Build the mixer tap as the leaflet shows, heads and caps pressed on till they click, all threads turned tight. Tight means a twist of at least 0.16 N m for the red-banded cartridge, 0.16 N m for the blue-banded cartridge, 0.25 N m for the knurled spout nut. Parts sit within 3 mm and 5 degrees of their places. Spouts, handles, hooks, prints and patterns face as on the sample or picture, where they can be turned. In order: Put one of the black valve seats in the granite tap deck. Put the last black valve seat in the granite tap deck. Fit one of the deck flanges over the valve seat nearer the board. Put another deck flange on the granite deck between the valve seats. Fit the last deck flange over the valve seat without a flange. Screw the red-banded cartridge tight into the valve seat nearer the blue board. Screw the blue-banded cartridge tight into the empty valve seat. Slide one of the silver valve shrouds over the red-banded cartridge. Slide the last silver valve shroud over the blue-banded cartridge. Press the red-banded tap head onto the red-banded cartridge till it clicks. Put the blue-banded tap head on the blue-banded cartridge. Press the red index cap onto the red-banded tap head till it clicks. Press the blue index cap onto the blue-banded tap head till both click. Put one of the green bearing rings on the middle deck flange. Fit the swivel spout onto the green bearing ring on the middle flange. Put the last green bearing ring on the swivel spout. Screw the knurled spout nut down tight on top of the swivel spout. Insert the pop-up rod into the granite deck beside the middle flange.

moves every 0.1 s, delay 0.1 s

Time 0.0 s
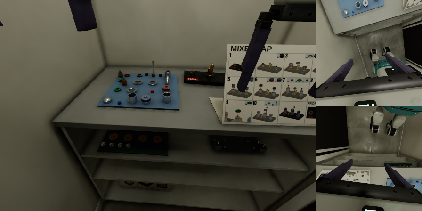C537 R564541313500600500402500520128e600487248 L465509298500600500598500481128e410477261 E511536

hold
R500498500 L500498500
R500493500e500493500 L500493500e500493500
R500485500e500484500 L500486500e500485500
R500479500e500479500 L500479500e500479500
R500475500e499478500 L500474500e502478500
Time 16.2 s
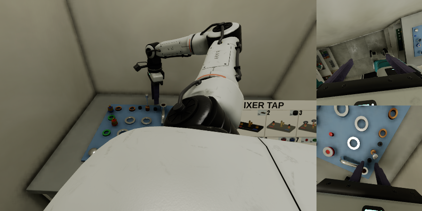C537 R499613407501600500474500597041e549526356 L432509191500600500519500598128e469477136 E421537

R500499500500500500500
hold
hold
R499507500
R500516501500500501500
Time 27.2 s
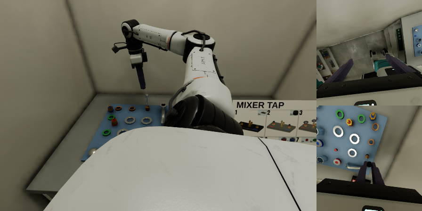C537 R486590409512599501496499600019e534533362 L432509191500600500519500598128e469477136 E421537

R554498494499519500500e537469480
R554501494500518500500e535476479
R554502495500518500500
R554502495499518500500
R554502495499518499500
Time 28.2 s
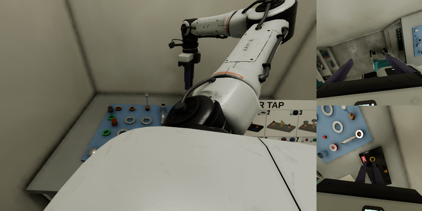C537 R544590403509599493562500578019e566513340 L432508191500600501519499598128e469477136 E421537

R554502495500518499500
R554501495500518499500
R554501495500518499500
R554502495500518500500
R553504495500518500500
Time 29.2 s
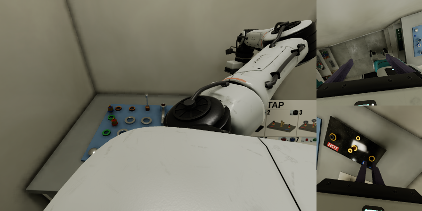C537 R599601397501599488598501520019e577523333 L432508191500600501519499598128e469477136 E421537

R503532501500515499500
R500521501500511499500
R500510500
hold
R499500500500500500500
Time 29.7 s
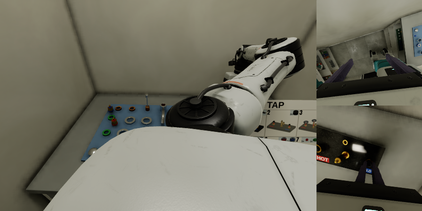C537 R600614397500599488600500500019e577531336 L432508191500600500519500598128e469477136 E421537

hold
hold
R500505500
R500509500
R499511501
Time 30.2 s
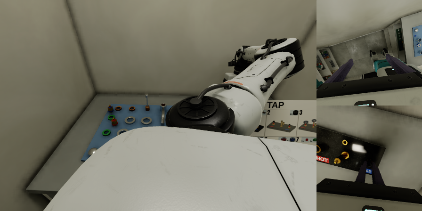C537 R600615397500599488600500500019e577532336 L432508191500600500519500598128e469477136 E421537

R500510500e502509499
R500507500e502506498
hold
R499505501500500500500
hold
hold
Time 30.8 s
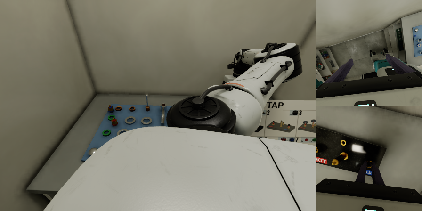C537 R600618398500599488600500499019e578534336 L432509191500600501519499598128e469477137 E421537

R500503501
R500501501500500500519
hold
hold
hold
R500499500
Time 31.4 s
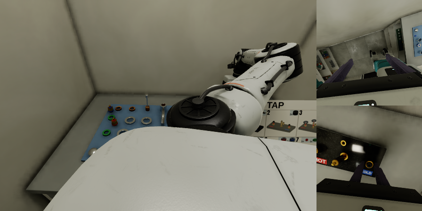C537 R600618397500599488600500499038e578534336 L432509191500600500519500598128e469477136 E421537

hold
hold
hold
R500491500
R499480500500500500538
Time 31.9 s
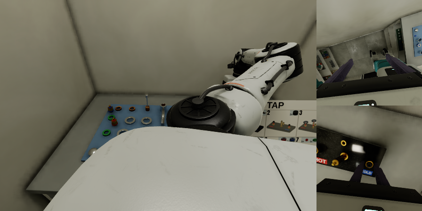C537 R600617397500599488600500499038e578534335 L432509191500600500519500598128e469477136 E421537

R494466503502499500500
R487458507504497501500
R473463515505496501500
R460475521505495500500
R451486524505494501500
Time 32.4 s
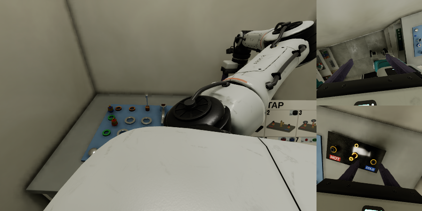C537 R592599402500600494600500504076e577523333 L432509191500600500519500598128e469477136 E421537

R449491522505494501500
R448492517503495501500e490494508
R446492513501495501500e488496510
R444493507500494501500
R444494502500494500500
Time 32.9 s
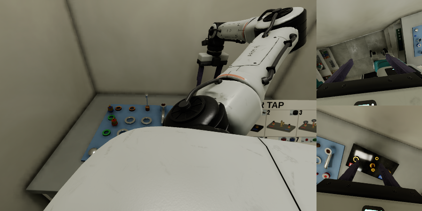C537 R563594412500600500599500515076e571517337 L432508191500600500519500598128e469477136 E421537

R445495496500494500500
R446495491500494501500
R446496485500494501500
R447496481500495501500e494494502
R449497477500495501500e495496502
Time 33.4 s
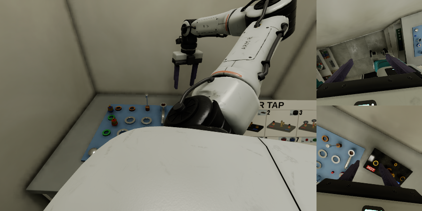C537 R533591407500600500597500526076e565512340 L432509191500600500519500598128e469477136 E421537

R450498474500494501500e494495502
R451498473500494500500e492495504
R451498472500494500500
R451500472499494501500
R452504473499495501500
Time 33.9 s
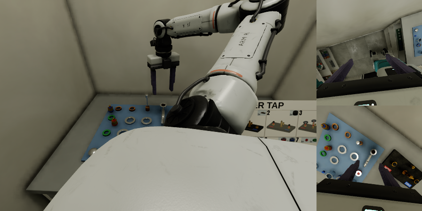C537 R506590393501600501593499536076e560509342 L432509191500600500519500598128e469477136 E421537

R458517476499495501500
R465531480500494501500
R478541488500494501500
R491543495500494501500
R498535499500495500500
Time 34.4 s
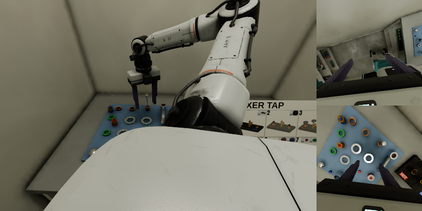C537 R488604383500600500589500546076e552513350 L432509191500600500519500598128e469477136 E421537

R499522500500497500500
R500510500
hold
hold
hold
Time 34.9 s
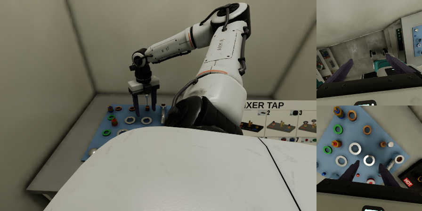C537 R487613383500600500587500549076e549516352 L432509191500600500519500598128e469477136 E421537

R500508501
R500517501
R500526500
R499530500
R500526500
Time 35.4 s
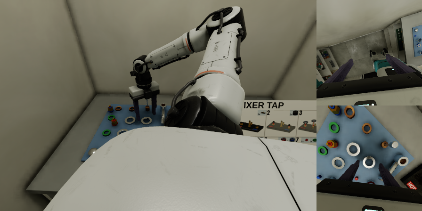C537 R487621383500600500587500549076e547517354 L432509191500600500519500598128e469477136 E421537

R500517500
R500508500
hold
hold
R500499500500499500471
hold
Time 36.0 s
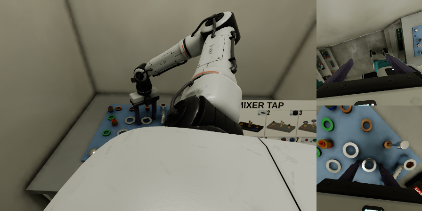C537 R487628383500600500587500549076e545520356 L432509191500600500519500598128e469477136 E421537

R500500500
hold
hold
hold
hold
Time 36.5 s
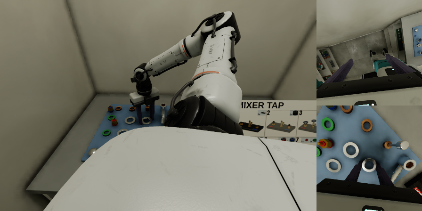C537 R487627383500600500587500550054e545520356 L432509191500600500519500598128e469477136 E421537

hold
R500492500500500500490e505500498
R500482500
R501467500
R503458501500501500500
R516462505499502500500
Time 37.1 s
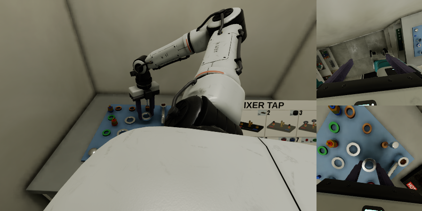C537 R488617383500600501587500550054e548518354 L432509191500600500519500598128e469477136 E421537

R530473511499502500500
R541487516500504500500
R547498517500505500500e520494484
R549503518500506500500e519498486
R550503518500506499500e517499487
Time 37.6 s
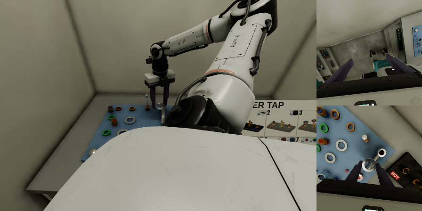C537 R507608390499600500590501544054e558511345 L432509191500600500519500598128e469477136 E421537

R550503518500506499500
R549503518500505499500
R549502519500505500500
R548503518500506500500
R544504516501506499500
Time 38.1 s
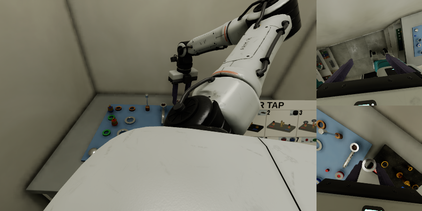C537 R534609400499600499594501534054e566512339 L432509191500600501519500598128e469477136 E421537

R537506514501505499500
R524509509500504499500
R511511504500504499500
R504507502
hold
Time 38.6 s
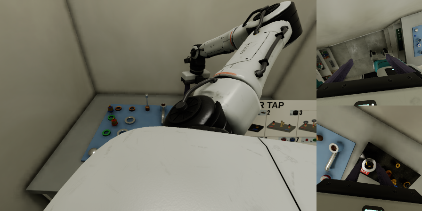C537 R548614405500600500597500525054e568515339 L432509191500600500519500598128e469477136 E421537

hold
hold
R500506500
R500512500
R500515500500500501500e502510503
R500514500
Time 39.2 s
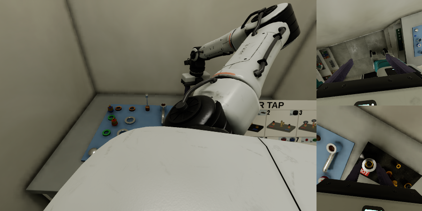C537 R548617405500600500597500525054e567516340 L432509191500600500519500598128e469477136 E421537

R500514500
R500513500
R500508500
hold
hold
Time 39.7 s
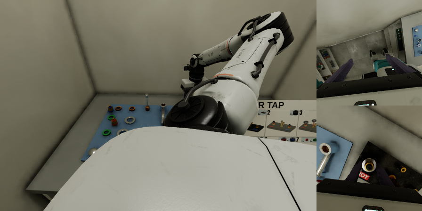C537 R548623405499600500597501525054e568520342 L432508191500600500519500598128e469477136 E421537

R500501500500500500521
hold
hold
hold
hold
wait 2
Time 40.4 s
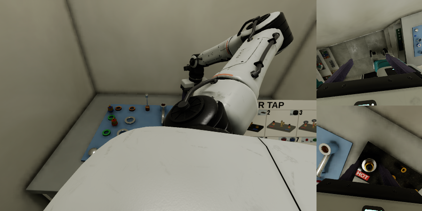C537 R548623405500600500597500525075e567520342 L432508191500600500519500598128e469477136 E421537

hold
R500490500
R500479499500501500500
R496467496500505500500
R488460492500510500500
R473470483500515500500e498477489
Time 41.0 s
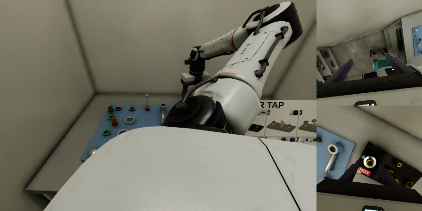C537 R547613404500600500598500520075e568516339 L432508191500600500519500598128e469477136 E421537

R460486474499519500500e494480493
R453496472499521500500
R451499473500521500500
R449499475500522501500
R448500478499522501500
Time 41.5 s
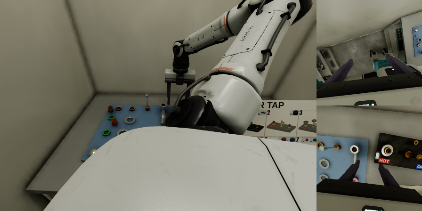C537 R524606391501600501599500484075e563504336 L432509191500600500519500598128e469477136 E421537

R447501481499521501500e476494513
R446502485500521500500e474498516
R446502490500522500500
R445502493499522501500
R444503498500522501500
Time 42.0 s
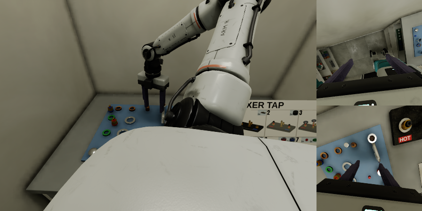C537 R495607383501600500584499446075e548500344 L432509191500600500519500598128e469477136 E421537

R445504502500522501500
R450505504500521501500
R457506504500520501500
R471509503500517501500
R484511501500513501500
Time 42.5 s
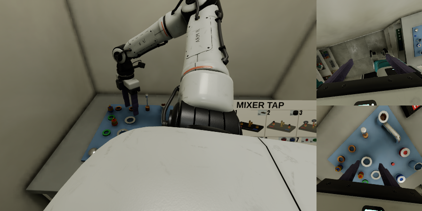C537 R469610384501600499557499418075e530508355 L432509191500600500519500598128e469477136 E421537

R493508501501507501500
hold
hold
hold
hold
R500507500
